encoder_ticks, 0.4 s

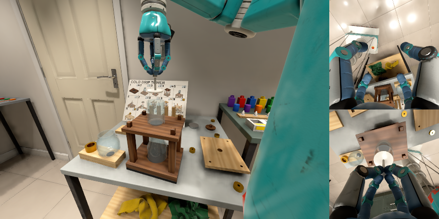R joints 75 80 -49 122 -74 101 97, 371 -307 333, 0 0 -100, -81 59 0, 6, tips 0 -10 122, 9 0 123, 0 10 123, -11 0 123. L joints 95 94 -65 131 -60 96 111, 307 320 378, 1 0 -100, 63 77 0, 77, tips 0 45 123, 45 0 123, 0 -46 123, -46 0 123. Torso joints 441. Base. Head -50 20. Camera 137 -71 335, 61 -72 -34, -77 -64 0
2898,2958,1485,3431,1208,3193,3151,6,0,-10,122,9,0,123,0,10,123,-11,0,123,3134,3121,1314,3535,1361,3143,3312,77,0,45,123,45,0,123,0,-46,123,-46,0,123,441,0,0,2048,1480,2275

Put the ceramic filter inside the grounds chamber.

2875,2955,1476,3444,1184,3169,3157,0,0,12,106,-22,0,96,0,-21,96,20,0,97,3134,3120,1314,3535,1361,3143,3312,78,0,45,123,45,0,123,0,-46,123,-46,0,123,441,0,0,2048,1481,2275
